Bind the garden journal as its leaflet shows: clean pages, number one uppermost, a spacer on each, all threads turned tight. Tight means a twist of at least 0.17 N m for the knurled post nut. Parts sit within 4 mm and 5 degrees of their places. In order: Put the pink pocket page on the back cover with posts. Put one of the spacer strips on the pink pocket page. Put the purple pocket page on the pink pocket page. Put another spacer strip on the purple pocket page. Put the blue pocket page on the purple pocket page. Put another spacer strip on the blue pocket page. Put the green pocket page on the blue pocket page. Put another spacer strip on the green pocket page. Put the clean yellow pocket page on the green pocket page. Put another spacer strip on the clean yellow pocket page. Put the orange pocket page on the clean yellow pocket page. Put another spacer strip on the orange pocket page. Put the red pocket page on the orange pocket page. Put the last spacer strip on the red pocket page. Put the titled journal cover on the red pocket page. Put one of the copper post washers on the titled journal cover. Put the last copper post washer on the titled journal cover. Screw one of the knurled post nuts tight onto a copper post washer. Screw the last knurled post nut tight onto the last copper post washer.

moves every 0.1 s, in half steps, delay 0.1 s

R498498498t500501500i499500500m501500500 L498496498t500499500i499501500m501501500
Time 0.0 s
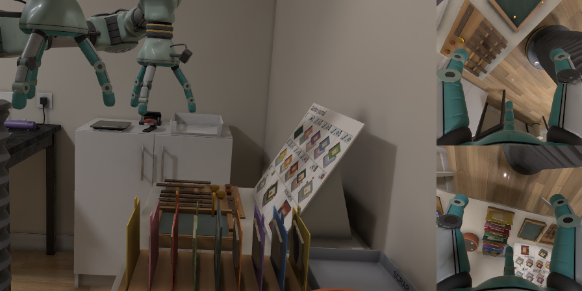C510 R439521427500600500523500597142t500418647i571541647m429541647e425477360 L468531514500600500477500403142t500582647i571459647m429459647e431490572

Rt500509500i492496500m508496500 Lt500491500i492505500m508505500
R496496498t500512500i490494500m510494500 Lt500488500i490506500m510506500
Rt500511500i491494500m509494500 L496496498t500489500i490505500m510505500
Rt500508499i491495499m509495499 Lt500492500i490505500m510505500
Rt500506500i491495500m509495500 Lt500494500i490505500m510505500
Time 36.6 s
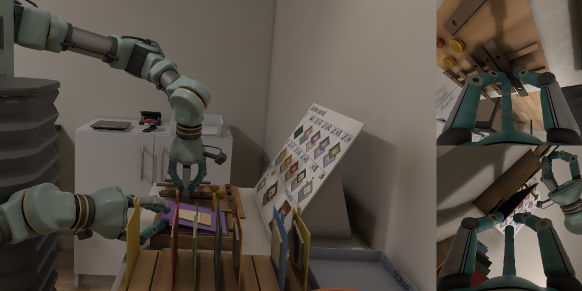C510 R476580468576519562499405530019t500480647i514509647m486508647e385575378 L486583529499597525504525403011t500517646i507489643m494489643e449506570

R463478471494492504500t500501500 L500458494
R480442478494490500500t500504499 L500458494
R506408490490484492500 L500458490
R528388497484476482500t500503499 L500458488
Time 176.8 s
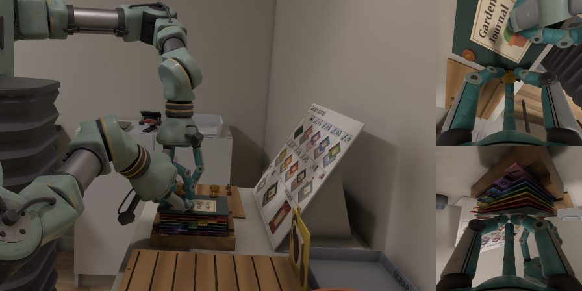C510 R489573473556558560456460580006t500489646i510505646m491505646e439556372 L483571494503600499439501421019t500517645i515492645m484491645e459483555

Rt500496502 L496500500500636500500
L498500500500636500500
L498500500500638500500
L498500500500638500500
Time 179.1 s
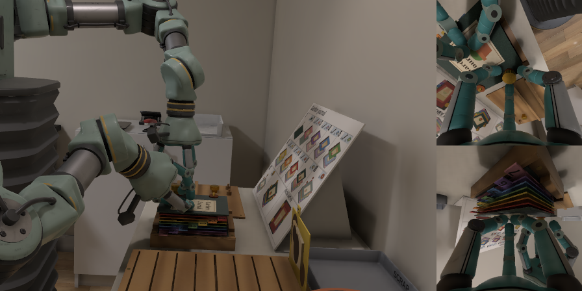C510 R489573473556558560456460580005t500489646i509505647m491505646e439556372 L483571494501600497400500491034t500525647i521488646m478488647e460478553

L498498500500366500500e498534510
L498498500500366500500
Rt500496502 L498498500500366500500
L498498500500366500500
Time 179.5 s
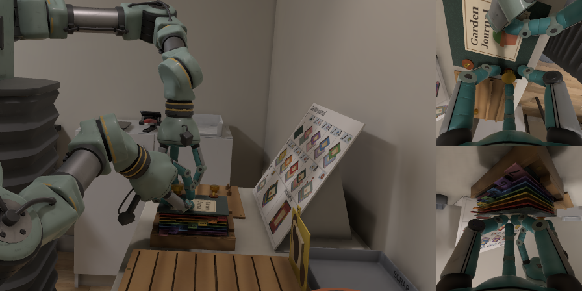C510 R489573473556558560456460580006t500489646i509506646m491505646e439556372 L483571494502600499437500423035t500526647i522487646m478488647e459483555

L498498500500368500500
Ri501500501 L498498500502368500500
L500498500502366500500m500499500
L500498500500366500500
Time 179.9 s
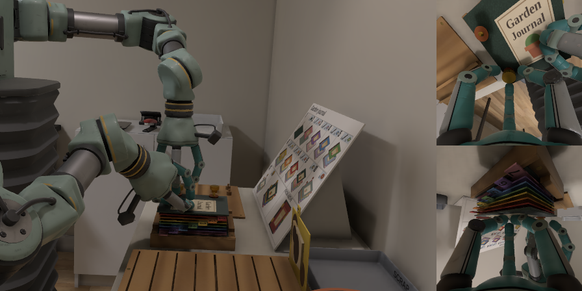C510 R489573473556558560456460580006t500489646i509506647m491505646e439556372 L483571494502600501511501401035t500526647i522487646m478488647e459488556

L498498500500366500500
L498498500500368500500
L498496500500368500500
L498498500500366500500
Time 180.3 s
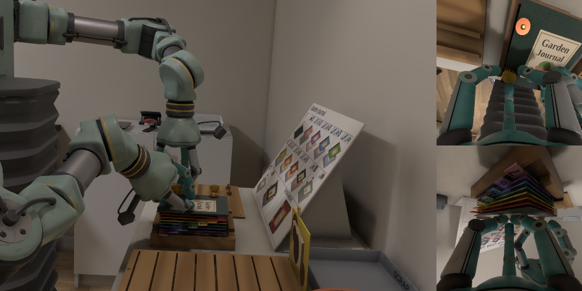C510 R489573473556558560456460580005t500489646i509506647m491505646e439556372 L483571494501600502579501438035t500526647i522487646m478487647e459494556

L498498500502366500500
L498498500502366500500
L498498500500368500500
Ri502500500 L500498500500368500500
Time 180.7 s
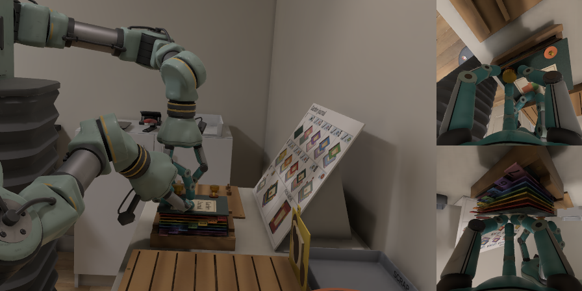C510 R489573473556558560456460580005t500489646i509506647m491505646e439556372 L483571494499600503599501514035t500526647i522487646m478487647e458500557

L498498500500368500500
L498498500500366500500
L498498500500366500500
L498498500500366500500t500497500i498501500m503502500
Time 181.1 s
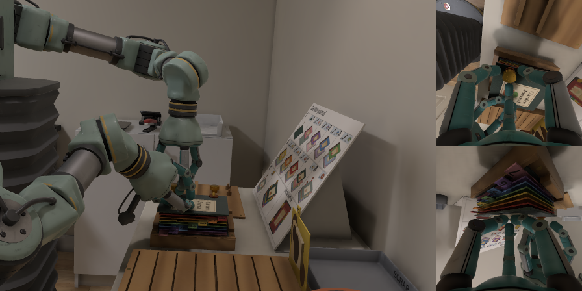C510 R489573473556558560456460580006t500489646i510506646m491505646e439556372 L483571494498600501559501580035t500526647i522487646m478487647e456507557

Rt500496503 L498498500502368500500t500495500i496502500m505503500
L498498500502368500500t500495500m505503500
L498498500500368500500t500495500i496502500m505503500
Rt500496502i501499501 L498498500500370500500t500495500i496502500m504503500
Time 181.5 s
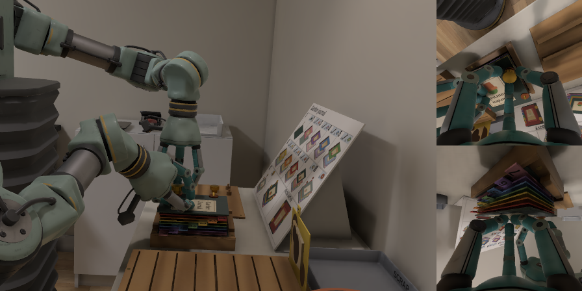C510 R489573473556558560456460580006t500490647i510506646m491505646e439556372 L483571494498600499484500599026t500521647i519489646m483489647e454514558

L498498502500402500500t500499500i496502500
L498500500500446500500t500497499i498502499m504503498
Rt500496501 Lt500491496i490506495m512508493
L498502500500498500500t500488494i488507493m515510491
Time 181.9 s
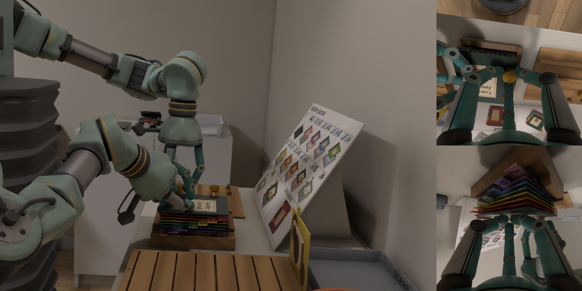C510 R489573473556558560456460580005t500490647i510506647m491505646e439556372 L483571494498600498437501577022t500519647i517491646m485490647e452520557

L498502500500536500500t500491496i491504496m510508494
L498500500500582500500i492503496
L498500500500618500500t500491496i491505496m511508494
Rt500496501 L498500500500632500500i492505496m511508494
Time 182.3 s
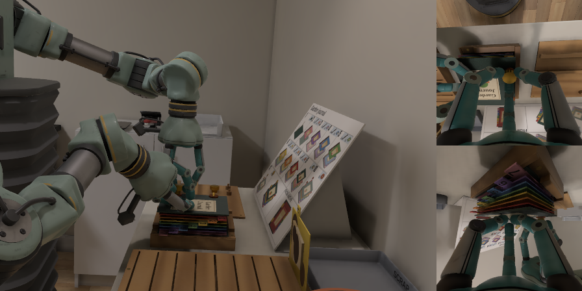C510 R489573473556558560456460580005t500489647i509505647m491505646e439556372 L483571494498600499460500591020t500518646i515490646m485491646e453518557

L498500500500636500500i491506495m512508493
L498500500500636500500t500489495i490507494m514509492e512462498
R498500500 L498500500500636500500t500488494i488508493m515510491
R498502500t500496502i502500500 L498500500500636500500m516510491
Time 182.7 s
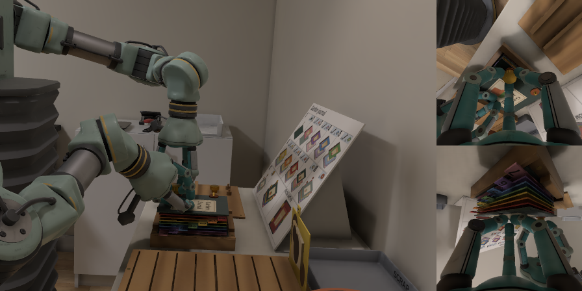C510 R489573473556558560456460580005t500489646i509505647m491505646e439556372 L483571494498600501538500592019t500518646i515491645m485491646e455511558

L498500500500638500500t500487494i487508493m516511491
L498498500500638500500m517511490
L498498500500638500500i486509492
L498500500500636500500
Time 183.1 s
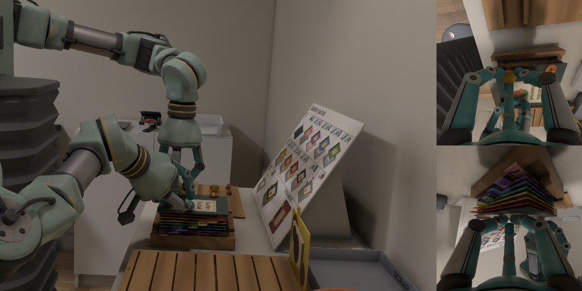C510 R489573473556558560456460580006t500489646i509505646m491505646e439556372 L483571494499600502594500535019t500518646i515491645m485491646e457503557

L498500500500636500500
L498500500500636500500
L498498500500636500500
Rt500497502i502501501 L498498500500636500500
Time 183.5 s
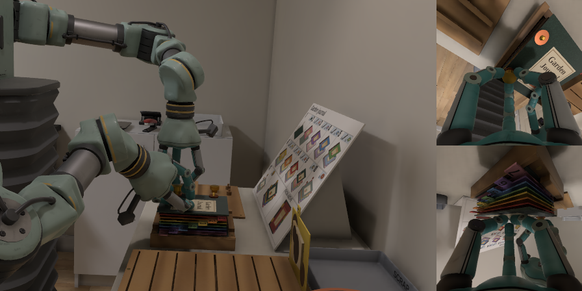C510 R489573473556558560456460580006t500489646i509505646m491505646e439556372 L483571494501600503590500456019t500518646i515491645m485491646e458496556

L498500500500636500500
L498500498500638500500
Rt500496502i502500501 L498500498500638500500
L498500500500636500500
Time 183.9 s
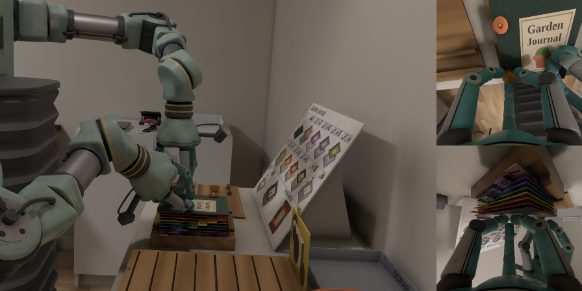C510 R489573473556558560456460580005t500490647i510506646m491505646e439556372 L483572494502600502529501404019t500518646i515491645m486491646e459490556

L498500500500636500500
L498500500500636500500t500487494m516512490
Ri502500501 L498500498500638500500
L498500498500638500500
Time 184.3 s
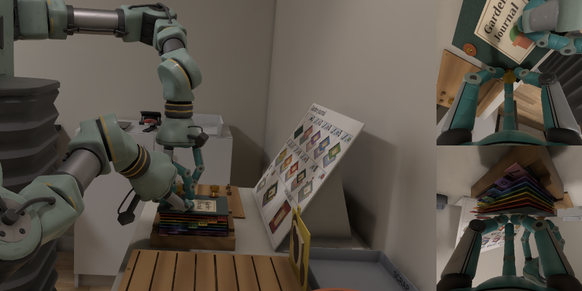C510 R489573473556558560456460580005t500490647i510506647m491505646e439556372 L483572494503600499450501413019t500518646i515491645m485491646e459485555

L498500498500636500500
L498500500500636500500
L498500500500636500500
L498500498500638500500
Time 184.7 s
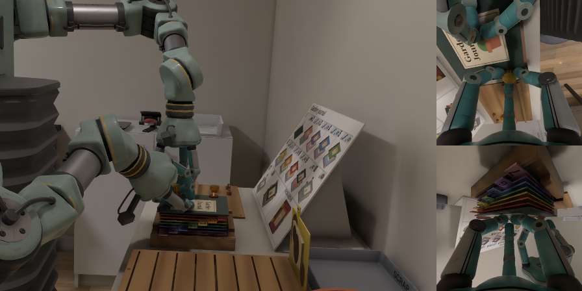C510 R489573473556558560456460580005t500489647i510506647m491505646e439556372 L483572494502600498403501477019t500518646i515490645m485491646e460480553

L498500498500636500500
L498500498500634502500
L498500500500600500500
Rt500495501 L498500500500556500500i488510493
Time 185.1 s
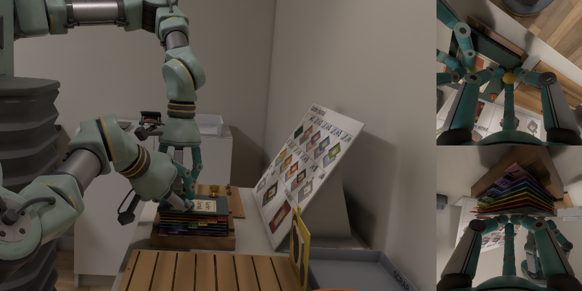C510 R489573473556558560456460580005t500489647i510506647m491505646e439556372 L483572494499600498416501554019t500518646i514491645m485491646e460476551

L498500500500520500500
hold
Rt500496502
Lt500488495i489508494m515510492
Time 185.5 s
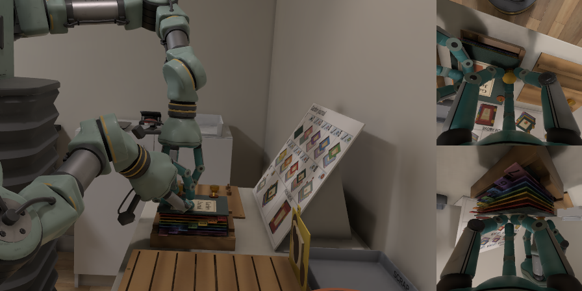C510 R489573473556558560456460580006t500489646i509506647m491505646e439556372 L483572494499600498425500567019t500518646i515491645m485491646e461475550

L498498500t500495498i495503498m506504497
Lt500501500i501500500m499500500
L498496500t500502500i502499500m498499500
Lt500503500i503499500m498499500
L498496500500486500500t500504500i503498500m497498500
L498496500500470500500t500504500i504498500m495498500
L498496500500436500500t500503500i503498501m496498500
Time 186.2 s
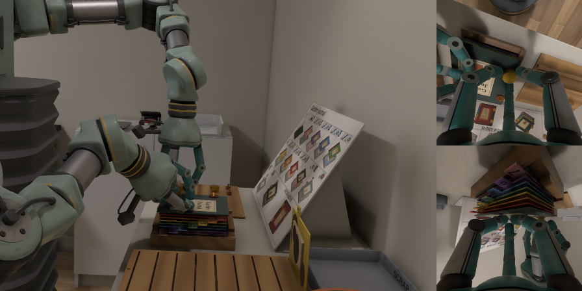C510 R489573473556558560456460580006t500489646i509506647m491505646e439556372 L483571494499600498423500564027t500523646i518489645m482489646e461475550

Rt500497502 L498498500500404500500i503499501
L496498500500380500500t500501500
L498498500500370500500
Ri503499501 L498498500500366500500
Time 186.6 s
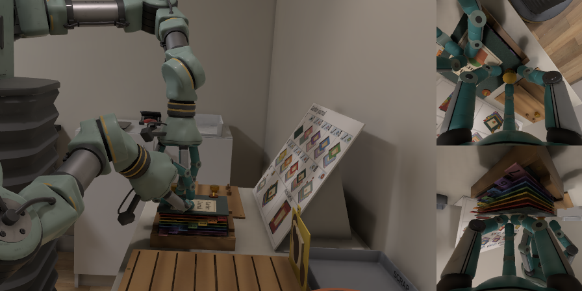C510 R489573473556558560456460580005t500489646i509506647m491505646e439556372 L483571494500600498401500512034t500525646i521488646m478487647e460477552

Rt500496502 L498498500500366500500
L496498500500366500500
L498496500500366500500
L498498500500366500500
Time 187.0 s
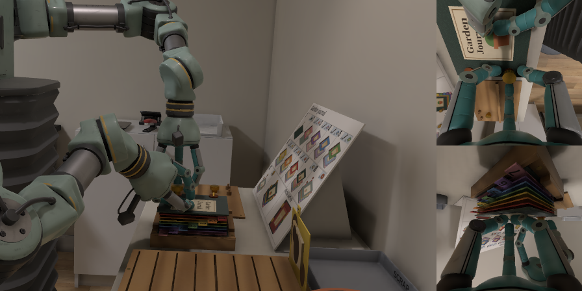C510 R489573473556558560456460580006t500489647i510506647m491505646e439556372 L483571494502600498422500437034t500525646i521488646m478487647e460481554

L498498500500366500500
Ri503499500 L498498500502366500500
L498498500502366500500
L498498500500368500500
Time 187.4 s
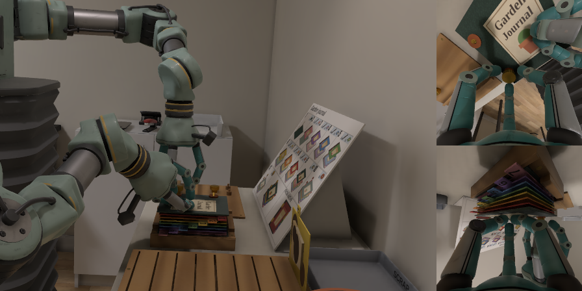C510 R489573473556558560456460580006t500489647i510506647m491505646e439556372 L483571494502600500491500400034t500525646i521488646m478487647e459485555

L498498500500368498500
Ri502499501 L498498500500366500500
L498498500502366500500e498544500
L500498500500366500500
